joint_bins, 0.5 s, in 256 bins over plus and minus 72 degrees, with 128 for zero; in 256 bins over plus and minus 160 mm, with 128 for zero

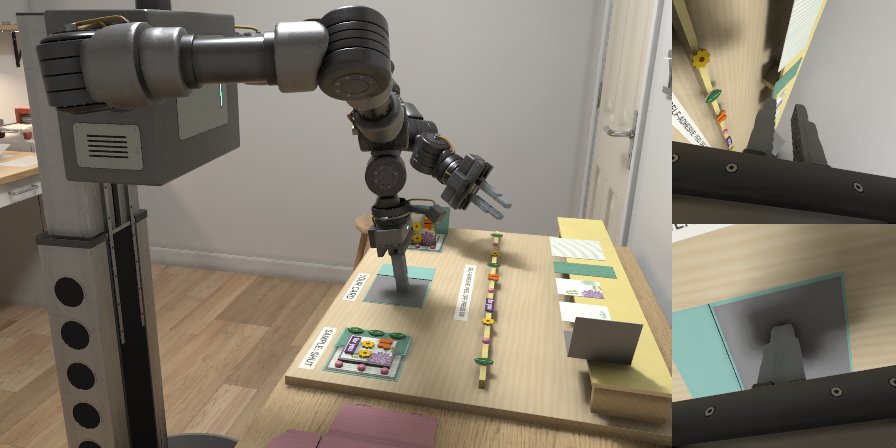R joints 96 -6 -124 92 -57 -5 11, 502 -6 30, 18 -1 -98, -6 -100 0, 0. L joints 83 45 -117 99 9 -18 12, 675 183 131, 73 -55 -40, 46 -3 89, 17. Torso joints 731. Base. Camera 603 -1050 474, -20 93 -30, 98 21 0

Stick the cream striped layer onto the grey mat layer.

128 128 128 128 128 128 128 1 128 125 131 114 125 139 131 40 128 128 128 128
